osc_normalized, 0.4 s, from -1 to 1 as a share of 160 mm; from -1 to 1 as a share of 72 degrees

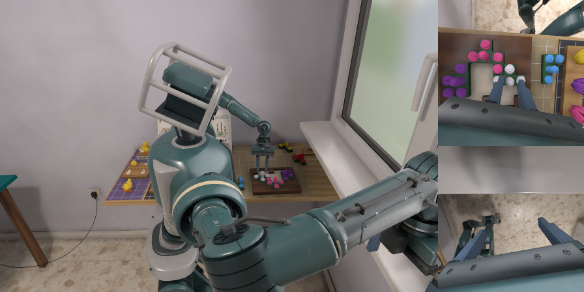R 353 -454 354, 0 0 -100, 0 -100 0, 110. L 376 323 69, -14 -31 -94, -92 40 0, 29. Base. Camera 7 -697 799, 14 87 -48, 98 -19 -6

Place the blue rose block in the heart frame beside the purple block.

[0.000, 0.000, 0.000, 0.000, 0.000, 0.000, -1.00, -0.385, -0.018, 0.192, 0.023, -0.012, -0.167, 0.26, 0.000, 0.000, 0.000]
